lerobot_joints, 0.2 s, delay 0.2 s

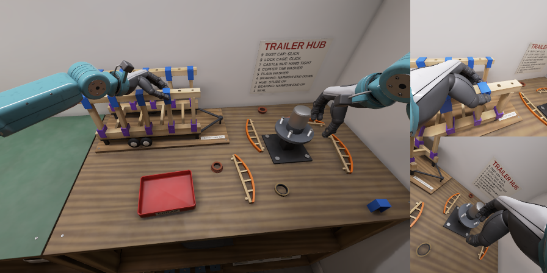R joints 53 47 -28 117 47 -99 38, 502 -282 240, 0 0 -100, 100 0 0, 50, tips 15 14 124, 21 79 126, 4 79 125. L joints 79 47 -77 86 70 -31 71, 643 162 231, 17 -73 -66, -98 -20 -4, 28, tips 19 -22 124, 22 -65 126, 5 -65 125. Torso joints 363. Base. Head 3 46. Camera 130 4 560, 70 4 -72, 5 -100 0
{"right_j1.pos": 52.7, "right_j2.pos": 46.9, "right_j3.pos": -27.5, "right_j4.pos": 116.9, "right_j5.pos": 46.7, "right_j6.pos": -99.1, "right_j7.pos": 38.3, "right_grip.pos": 52, "right_thumb_x.pos": 15.3, "right_thumb_y.pos": 14.4, "right_thumb_z.pos": 124.3, "right_index_x.pos": 21.2, "right_index_y.pos": 79.2, "right_index_z.pos": 125.6, "right_middle_x.pos": 4.5, "right_middle_y.pos": 79.3, "right_middle_z.pos": 124.9, "left_j1.pos": 79.4, "left_j2.pos": 47.2, "left_j3.pos": -77.3, "left_j4.pos": 86.5, "left_j5.pos": 70.4, "left_j6.pos": -31.5, "left_j7.pos": 70.6, "left_grip.pos": 29, "left_thumb_x.pos": 18.8, "left_thumb_y.pos": -22.4, "left_thumb_z.pos": 124.4, "left_index_x.pos": 21.5, "left_index_y.pos": -65.2, "left_index_z.pos": 126.0, "left_middle_x.pos": 5.4, "left_middle_y.pos": -64.8, "left_middle_z.pos": 124.6, "t1.pos": 362.8, "forward.pos": 0.0, "left.pos": 0.0, "turn_left.pos": 0.0, "pan.pos": 2.9, "tilt.pos": 45.8}

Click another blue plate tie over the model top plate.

{"right_j1.pos": 52.7, "right_j2.pos": 46.9, "right_j3.pos": -27.5, "right_j4.pos": 116.9, "right_j5.pos": 46.7, "right_j6.pos": -99.1, "right_j7.pos": 38.3, "right_grip.pos": 52, "right_thumb_x.pos": 15.0, "right_thumb_y.pos": 13.7, "right_thumb_z.pos": 124.3, "right_index_x.pos": 21.2, "right_index_y.pos": 79.2, "right_index_z.pos": 125.6, "right_middle_x.pos": 4.5, "right_middle_y.pos": 79.2, "right_middle_z.pos": 124.9, "left_j1.pos": 79.4, "left_j2.pos": 47.6, "left_j3.pos": -77.2, "left_j4.pos": 86.8, "left_j5.pos": 70.3, "left_j6.pos": -31.8, "left_j7.pos": 70.7, "left_grip.pos": 40, "left_thumb_x.pos": 17.4, "left_thumb_y.pos": -16.3, "left_thumb_z.pos": 124.0, "left_index_x.pos": 21.5, "left_index_y.pos": -74.1, "left_index_z.pos": 125.5, "left_middle_x.pos": 5.3, "left_middle_y.pos": -72.9, "left_middle_z.pos": 124.5, "t1.pos": 362.9, "forward.pos": 0.1, "left.pos": -0.2, "turn_left.pos": 0.0, "pan.pos": 2.9, "tilt.pos": 45.8}
